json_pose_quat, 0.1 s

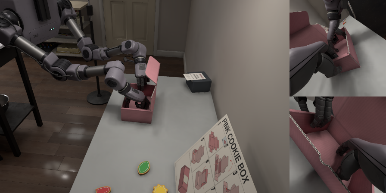R 707 -106 816, 1 0 -100, 81 58 1, 71, tips 14 1 124, 24 87 125, 5 87 125, -11 40 65, -27 38 59. L 664 32 847, 14 -16 -98, -50 84 -21, 7, tips 13 -36 123, 21 -56 123, 5 -59 124, -12 -43 57, -28 -40 50. Base. Camera 1084 -941 1506, -31 77 -56, 92 39 2
{"right": {"position": [0.707, -0.106, 0.816], "rotation": [0.006, 0.458, 0.889, 0.003], "gripper": 0.071, "thumb": [0.014, 0.001, 0.124], "index": [0.024, 0.087, 0.125], "middle": [0.005, 0.087, 0.125], "ring": [-0.011, 0.040, 0.065], "little": [-0.027, 0.038, 0.059]}, "left": {"position": [0.664, 0.032, 0.847], "rotation": [0.045, -0.267, 0.958, -0.096], "gripper": 0.007, "thumb": [0.013, -0.036, 0.123], "index": [0.021, -0.056, 0.123], "middle": [0.005, -0.059, 0.124], "ring": [-0.012, -0.043, 0.057], "little": [-0.028, -0.040, 0.050]}, "base": [0.000, 0.000, 0.000]}

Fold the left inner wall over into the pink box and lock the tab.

{"right": {"position": [0.700, -0.105, 0.803], "rotation": [0.004, 0.459, 0.889, 0.005], "gripper": 0.067, "thumb": [0.015, 0.006, 0.124], "index": [0.024, 0.088, 0.125], "middle": [0.005, 0.088, 0.125]}, "left": {"position": [0.661, 0.030, 0.839], "rotation": [0.027, -0.270, 0.958, -0.094], "gripper": 0.000, "thumb": [0.015, -0.042, 0.121], "index": [0.021, -0.055, 0.123], "middle": [0.005, -0.057, 0.123], "ring": [-0.012, -0.043, 0.055]}}
